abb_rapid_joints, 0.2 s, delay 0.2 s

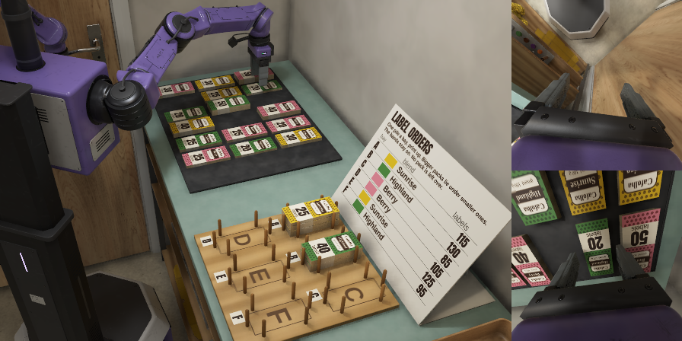R joints 107 -5 -51 46 79 -93 50, 647 -394 914, -1 0 -100, 79 61 -1, 69. L joints 168 16 31 141 -19 -48 51, 310 130 935, 0 0 -100, 26 97 0, 94. Torso joints 693. Base. Camera -955 -916 1831, 75 25 -62, 32 -95 0
T_ROB_R: MoveAbsJ [107.1,-4.9,-51.0,46.0,78.6,-93.4,49.5], vmax, fine, tool0;
T_ROB_R: g_MoveTo 69.0;
T_ROB_L: MoveAbsJ [167.6,16.2,30.8,140.7,-18.9,-47.8,50.9], vmax, fine, tool0;
T_ROB_L: g_MoveTo 94.0;
Set_torso [693.1];
Set_base [0.0,0.0,0.0];

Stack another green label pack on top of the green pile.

T_ROB_R: MoveAbsJ [106.8,-5.0,-51.1,46.5,78.6,-92.3,48.7], vmax, fine, tool0;
T_ROB_L: MoveAbsJ [167.6,16.2,30.8,140.7,-18.9,-47.9,51.0], vmax, fine, tool0;
Set_base [0.3,0.0,0.0];
